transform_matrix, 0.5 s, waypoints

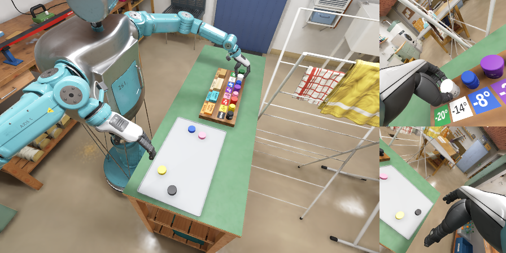R 368 -331 308, 0 0 -100, 100 0 0, 96, tips 15 -12 123, 21 106 124, 4 106 125. L 617 502 68, 2 -3 -100, -98 -20 -2, 29, tips 15 -25 124, 24 -71 125, 5 -67 125. Base. Camera 602 -576 797, -17 60 -78, 95 32 4
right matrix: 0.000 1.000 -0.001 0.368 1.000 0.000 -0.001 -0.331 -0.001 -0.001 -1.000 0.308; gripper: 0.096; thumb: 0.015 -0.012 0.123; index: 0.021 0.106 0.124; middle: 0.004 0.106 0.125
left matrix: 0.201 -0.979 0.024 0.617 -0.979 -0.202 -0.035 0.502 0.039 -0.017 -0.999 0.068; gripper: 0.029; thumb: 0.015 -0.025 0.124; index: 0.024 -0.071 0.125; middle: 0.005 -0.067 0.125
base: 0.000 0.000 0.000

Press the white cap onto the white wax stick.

right matrix: 0.000 1.000 -0.001 0.369 1.000 0.000 -0.001 -0.330 -0.001 -0.001 -1.000 0.307
left matrix: 0.197 -0.980 0.023 0.616 -0.980 -0.198 -0.034 0.502 0.038 -0.016 -0.999 0.068; gripper: 0.042; thumb: 0.015 -0.016 0.124; index: 0.024 -0.078 0.125; middle: 0.005 -0.075 0.125
